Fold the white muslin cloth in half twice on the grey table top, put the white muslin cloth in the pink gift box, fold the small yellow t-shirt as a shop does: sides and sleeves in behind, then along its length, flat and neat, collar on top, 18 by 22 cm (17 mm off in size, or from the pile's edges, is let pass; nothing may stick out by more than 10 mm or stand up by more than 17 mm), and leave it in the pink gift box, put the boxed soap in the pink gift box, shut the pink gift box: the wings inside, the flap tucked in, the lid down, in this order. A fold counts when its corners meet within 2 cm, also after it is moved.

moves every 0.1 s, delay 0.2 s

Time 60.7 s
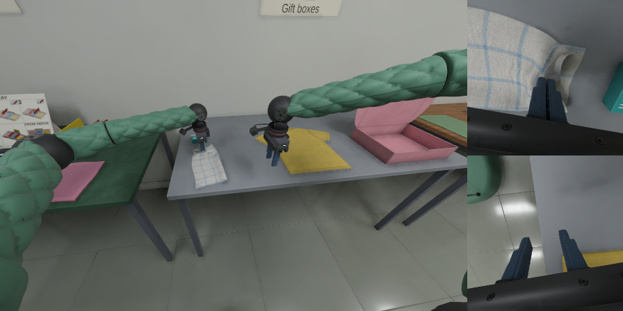C539 R537605372500600500475500597039e648507326 L456629424497600508471492595002e362569337

hold
hold
hold
L499502501499500500500
L499506502498500500500
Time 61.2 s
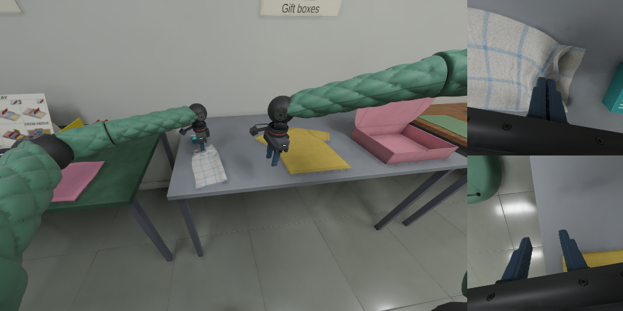C539 R537605372500600500475500597039e648507326 L456629424497600508471492595002e362569337

L498510504497500499500e509506505
L497512506497500498510
L497509507497500498505
L497507508496500499517
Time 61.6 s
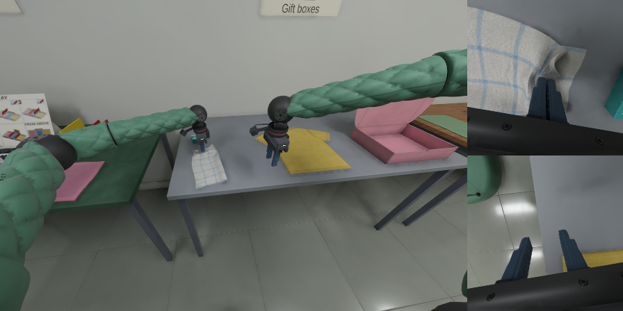C539 R537605372500600500475500597039e648507326 L455633426498600504471495596002e363570337

L497502509
L497501509499500500529
L496499509
L496499508501500500512
